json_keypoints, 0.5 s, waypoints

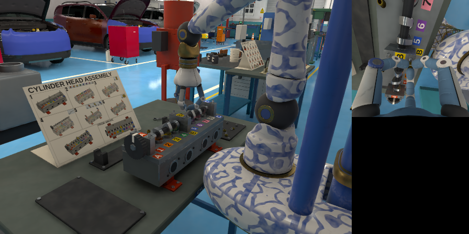R 352 -6 203, 0 -1 -100, -95 31 0, 8, tips 0 -12 132, 10 6 132, -11 6 132. Base. Camera -86 712 507, 52 -77 -37, -82 -57 2
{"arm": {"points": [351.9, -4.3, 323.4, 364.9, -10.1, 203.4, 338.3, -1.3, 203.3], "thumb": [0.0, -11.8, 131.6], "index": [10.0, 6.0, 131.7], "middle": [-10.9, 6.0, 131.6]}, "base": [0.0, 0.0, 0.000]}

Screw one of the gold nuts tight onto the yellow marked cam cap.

{"arm": {"points": [350.5, -4.9, 313.3, 360.2, -8.1, 193.3, 340.9, -2.9, 193.3], "thumb": [0.0, -7.9, 129.2], "index": [5.0, 2.0, 127.7], "middle": [-4.6, 2.9, 127.2]}}
